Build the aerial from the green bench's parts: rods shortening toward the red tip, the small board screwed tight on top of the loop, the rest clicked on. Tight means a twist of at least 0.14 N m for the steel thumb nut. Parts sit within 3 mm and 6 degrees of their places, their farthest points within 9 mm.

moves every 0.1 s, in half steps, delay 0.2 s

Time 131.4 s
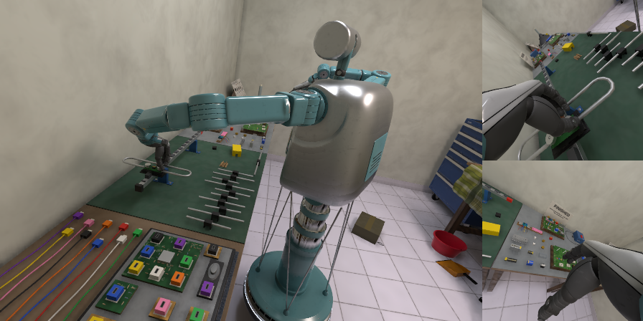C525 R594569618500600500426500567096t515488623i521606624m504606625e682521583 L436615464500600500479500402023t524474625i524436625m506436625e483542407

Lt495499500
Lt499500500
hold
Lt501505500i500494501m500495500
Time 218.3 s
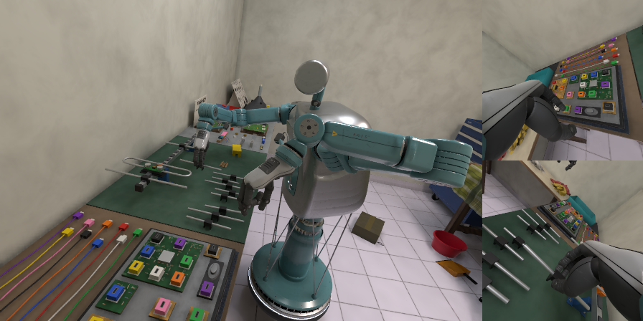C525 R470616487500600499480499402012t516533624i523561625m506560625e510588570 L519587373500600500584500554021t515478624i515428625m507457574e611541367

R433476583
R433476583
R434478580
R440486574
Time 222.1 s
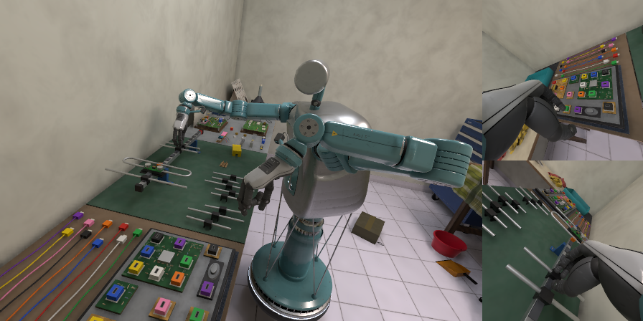C525 R444615523499600500480500402010t515534624i523559625m506559625e509581574 L519586373500600500584500554021t515478624i515428625m507457574e611541367

R499536503
R499536503i501504502
R500532504i501506503m501505502
R500518506i502507503
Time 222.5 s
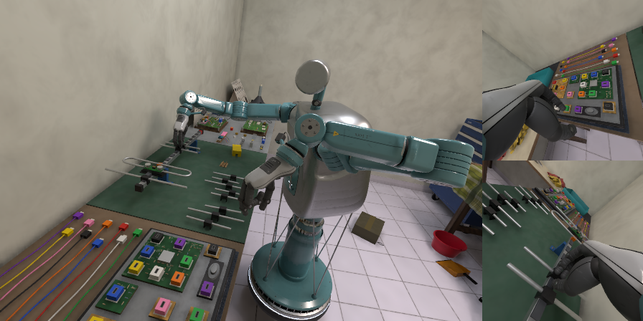C525 R444617522498600499480498402008t515533624i523556623m506557623e510582574 L519586373500600500584500554021t515478624i515428625m507457574e611541367

R500500506t500498500i502511504m501508503
R500486504i502511503m500507503
R500474500i502510502m500506502
R501476497i500502500m500500499
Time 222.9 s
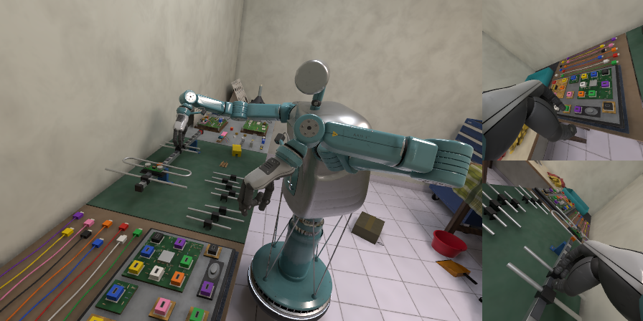C525 R444616523499600500480500402014t515532624i524561626m507562626e509582574 L519587373500600500584500554021t515478624i515428625m507457574e611541367

Ri499497499m500497499
Ri499495499m500497499
hold
hold
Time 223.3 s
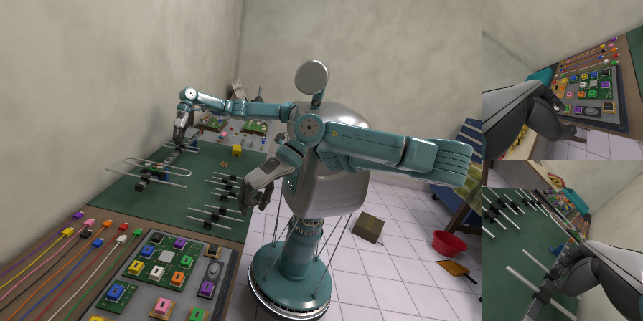C525 R444613523499600500480500402018t515531624i524565626m507564626e509580574 L519586373500600500584500554021t515478624i515428625m507457574e611541367

R513500484
R531500467
R551504447
R564506431t500497500i500503500m500502500e508520516
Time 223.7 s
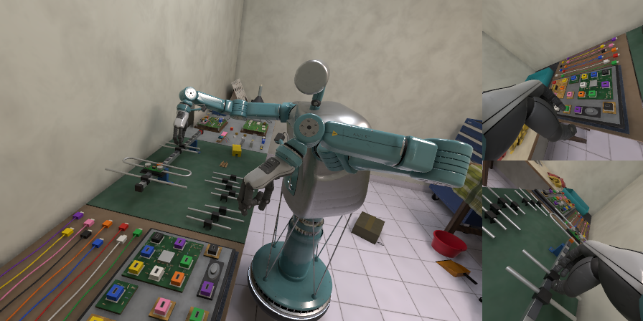C525 R446613521499600501480500402016t515531624i524562626m507563626e510581575 L519586373500600500584500554021t515478624i515428625m507457574e611541367

R573510420t500494500i500505500m500505500
R576514416499502498500t500495500
R577518416i500503500
R578522418
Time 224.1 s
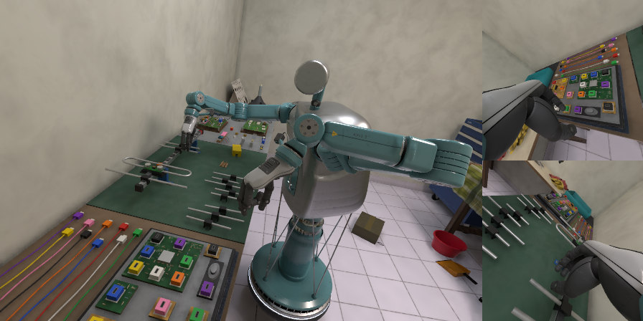C525 R457614509499600501480501402021t515529624i524565626m507565626e511585577 L519587373500600500584500554021t515478624i515428625m507457574e611541367

R576526418
R576528418
R576528416
R576528418
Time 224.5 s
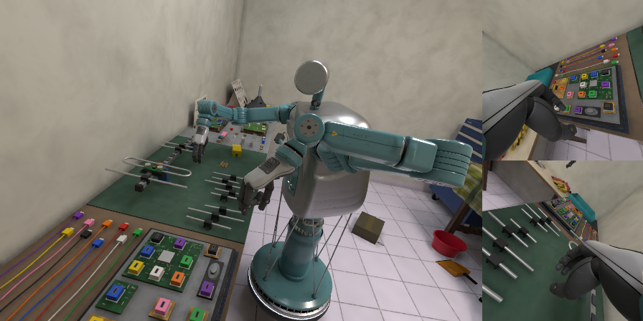C525 R475619489499600501479501402027t515526624i524568626m507568626e511591572 L519586373500600500584500554021t515478624i515428625m507457574e611541367

R574526419e497516452
R574526419e498514448
R570526425
R561526435
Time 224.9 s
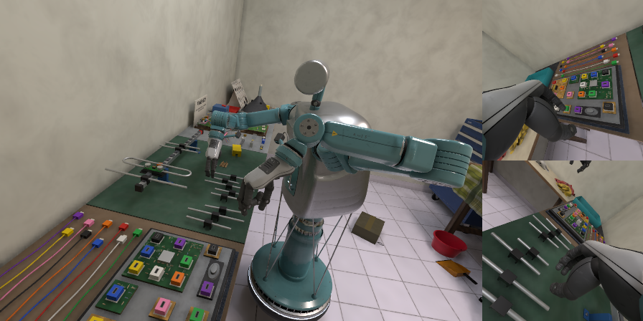C525 R489624474499600501479501402027t515526624i524568626m507568626e511594565 L519586373500600500584500554021t515478624i515428625m507457574e611541367

R540528458
R521530477
R508522493
hold
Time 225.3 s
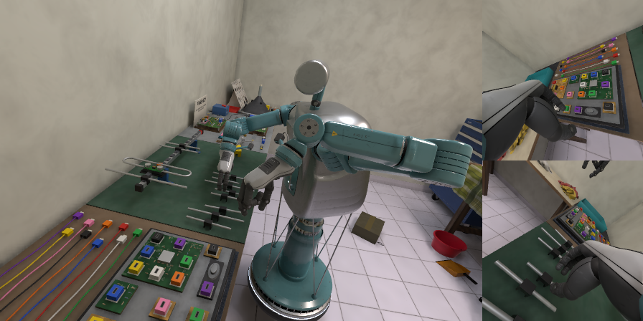C525 R501629461499600501479501402027t515526624i524568626m507568626e511598554 L519587373500600500584500554021t515478624i515428625m507457574e611541367

hold
hold
hold
R500514500
R501526502499500498500
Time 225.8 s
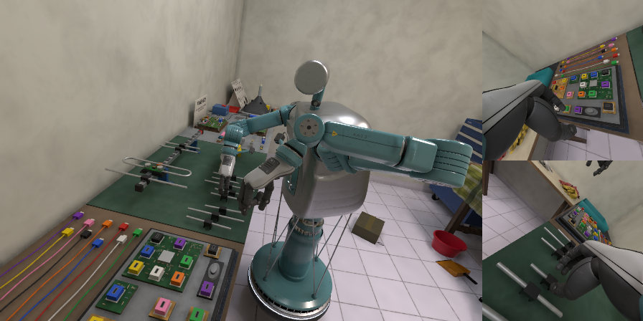C525 R502632460499600500479500402027t515526624i524568626m507568626e512599554 L519587373500600500584500554021t515478624i515428625m507457574e611541367

R499532503
R499526503
R500516500
R500506500
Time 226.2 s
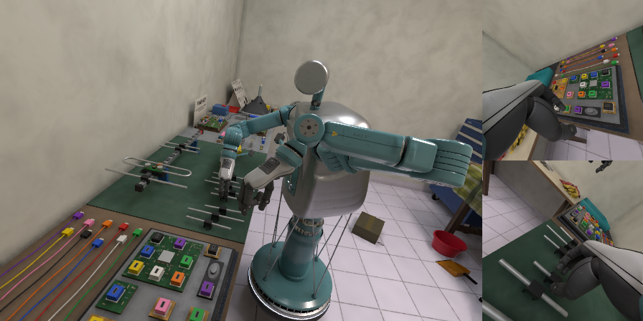C525 R502637460500600500480500402027t515526624i524568626m507568626e513602555 L519587373500600500584500554021t515478624i515428625m507457574e611541367

hold
Rt500504500i500496500m500496500
Rt500506500i500494500m500494500
Ri500494500m500494500
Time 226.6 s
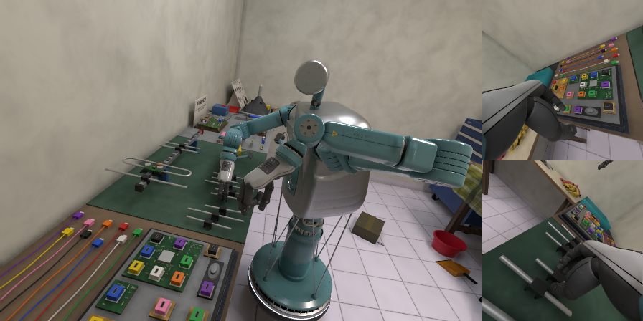C525 R502638460500600500479500402026t515526624i524568626m507568626e513603555 L519586373500600500584500554021t515478624i515428625m507457574e611541367

Rt500505500i500493500m500494500
Rt500499500i500493500m500494500
Rt500504499i499497499m500497499
Rt501515495i498495497m499495496
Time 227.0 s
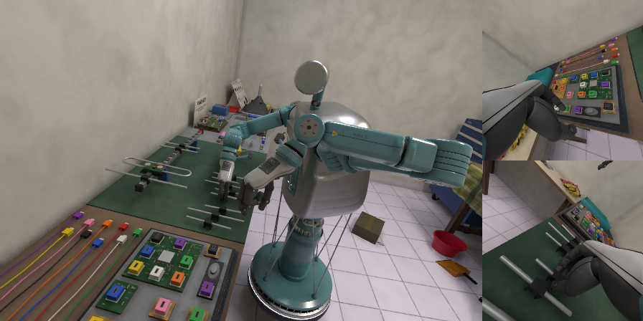C525 R502638460500600500479500402015t515531625i524561626m507561626e513603555 L519587373500600500584500554021t515478624i515428625m507457574e611541367

Rt503524491i498492496m499492495
R500498500t503525491i498490496m499491495
R500480500t503523492i498488496m499490496
R498458505
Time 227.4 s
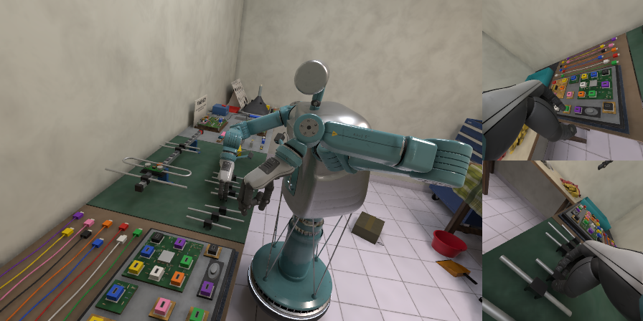C525 R502638460500600500479500402012t515533624i524560625m506560625e513602555 L519587373500600500584500554021t515478624i515428625m507457574e611541367

R491436522
R483424545t502522492m500489495
R475428569
R468442587
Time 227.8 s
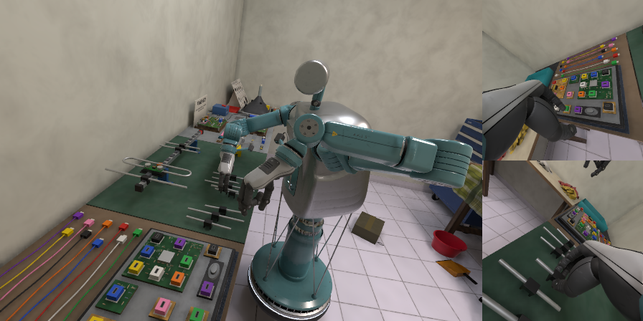C525 R500626465500600500479500402012t515533624i523560626m506560625e511597558 L519587373500600500584500554021t515478624i515428625m507457574e611541367

R465452594
R462458598
R460464600e515474580
R462470604
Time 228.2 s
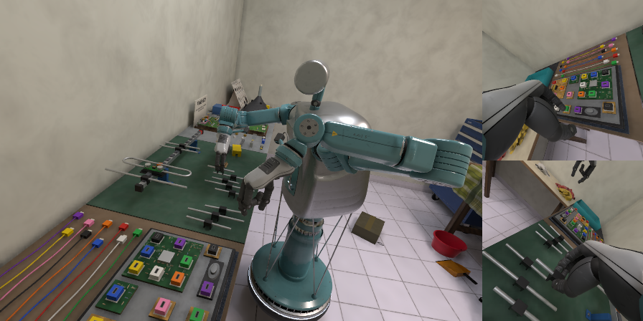C525 R493615484500600500479500402012t515533624i523560626m507560625e512592573 L519587373500600500584500554021t515478624i515428625m507457574e611541367

R462480604
R462490604
R461496606
R459498607
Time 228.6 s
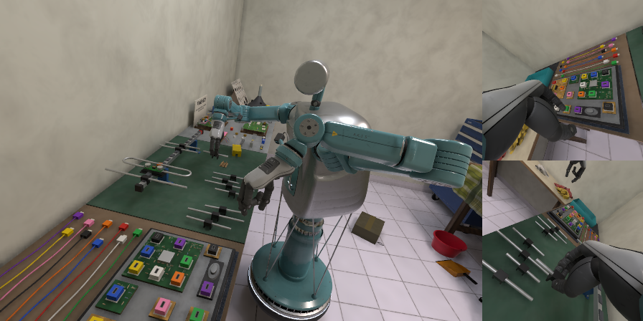C525 R485611505500600500479500402012t515533624i523560626m507560625e517589589 L519586373500600500584500554021t515478624i515428625m507457574e611541367

R459500607
R461500606
R461500606
R461500606
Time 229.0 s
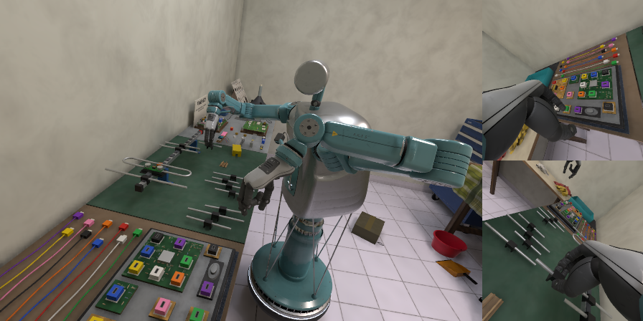C525 R478611525500600500480500402012t515533624i523560626m507560625e523588598 L519586373500600500584500554021t515478624i515428625m507457574e611541367

R461502606e521484528
R461502606e517482522
R459500607e509484514
R460498605e502486506
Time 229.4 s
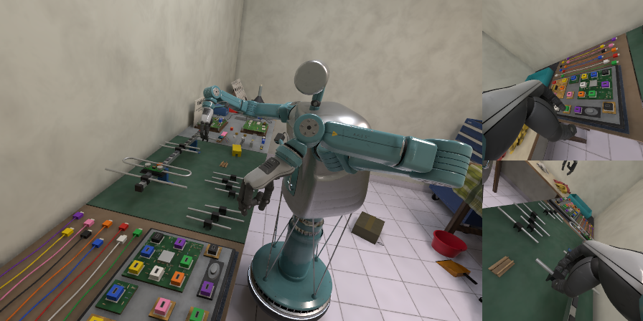C525 R470611547500600500479500402012t515533624i523560626m507560625e528586605 L519587373500600500584500554021t515478624i515428625m507457574e611541367

R460500605e496484501
R462500604
R465502594
R468504580
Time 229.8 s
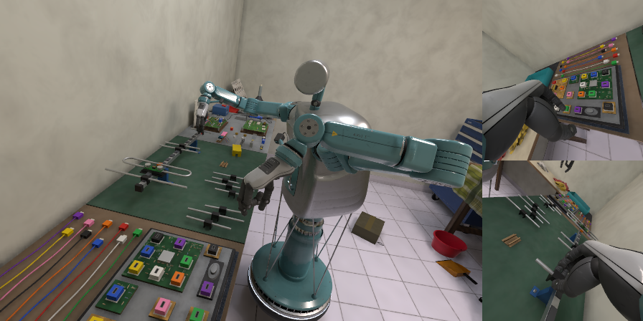C525 R461611572500600499479500402012t515533624i523560626m507560625e529582607 L519587373500600500584500554021t515478624i515428625m507457574e611541367

R479514553503498501500
R491522527
R496518508
hold
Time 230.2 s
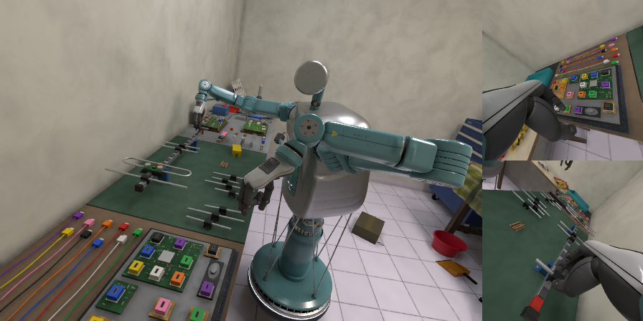C525 R456613584500600500480500402012t515533624i523560626m507560625e526579604 L519587373500600500584500554021t515478624i515428625m507457574e611541367

hold
R500500500
hold
hold
